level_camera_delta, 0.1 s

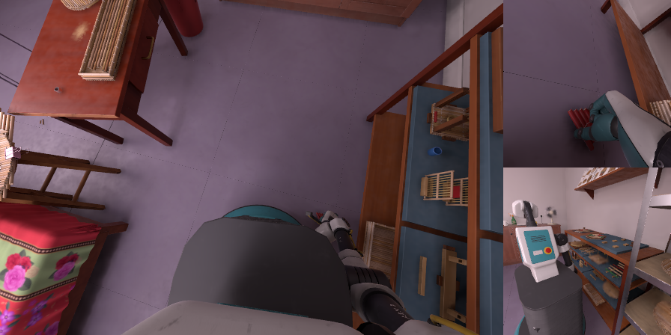R 334 990 -78, -3 98 -20, 72 16 67, 0, tips 20 27 128, 20 41 64, 6 36 73, -13 107 121, -19 34 63. Base. Camera 1018, -6 97 22, 100 6 0

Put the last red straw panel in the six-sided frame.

R500491500500500500500t498507499i500500500m500499501r501493502l500500499 B500500500
